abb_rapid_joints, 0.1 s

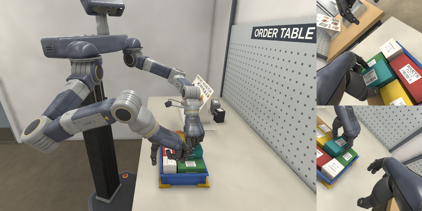R joints 79 64 -70 95 79 -76 -23, 481 -362 1040, 0 0 -100, 87 50 0, 76, tips 15 1 125, 24 92 126, 6 92 126, -10 40 66, -22 39 59. L joints -4 71 -79 58 75 -52 -13, 519 -176 962, 0 0 -100, -33 94 0, 30, tips 15 -16 124, 14 -78 125, 6 -45 63, -10 -43 56, -22 -42 51. Torso joints 653. Base. Camera 602 -780 1421, -31 86 -40, 94 33 -2
T_ROB_R: MoveAbsJ [79.3,64.3,-69.7,94.6,78.8,-76.0,-23.1], vmax, fine, tool0;
T_ROB_R: g_MoveTo 75.8;
T_ROB_R: Set_thumb [15.0,1.2,124.7];
T_ROB_R: Set_index [23.5,92.0,125.6];
T_ROB_R: Set_middle [6.2,92.0,125.8];
T_ROB_R: Set_ring [-9.9,40.4,66.0];
T_ROB_R: Set_little [-21.6,38.7,59.4];
T_ROB_L: MoveAbsJ [-4.2,70.6,-79.0,58.1,75.5,-52.4,-12.9], vmax, fine, tool0;
T_ROB_L: g_MoveTo 30.4;
T_ROB_L: Set_thumb [14.6,-15.9,124.3];
T_ROB_L: Set_index [14.5,-77.8,125.4];
T_ROB_L: Set_middle [6.4,-44.8,62.7];
T_ROB_L: Set_ring [-10.2,-42.6,56.1];
T_ROB_L: Set_little [-21.8,-41.9,51.1];
Set_torso [653.3];
Set_base [0.0,0.0,0.0];

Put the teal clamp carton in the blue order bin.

T_ROB_R: g_MoveTo 75.4;
T_ROB_R: Set_thumb [15.2,1.1,124.5];
T_ROB_R: Set_middle [6.1,92.2,125.8];
T_ROB_R: Set_ring [-9.9,40.4,66.1];
T_ROB_R: Set_little [-21.4,38.7,59.4];
T_ROB_L: MoveAbsJ [-4.1,70.4,-79.0,58.3,75.3,-52.3,-12.8], vmax, fine, tool0;
T_ROB_L: g_MoveTo 15.5;
T_ROB_L: Set_thumb [15.6,-35.9,120.3];
T_ROB_L: Set_index [16.8,-57.8,121.3];
T_ROB_L: Set_middle [6.4,-44.8,62.6];
T_ROB_L: Set_ring [-10.5,-42.2,55.8];
T_ROB_L: Set_little [-21.4,-41.9,51.0];
Set_base [0.1,-0.1,0.0];
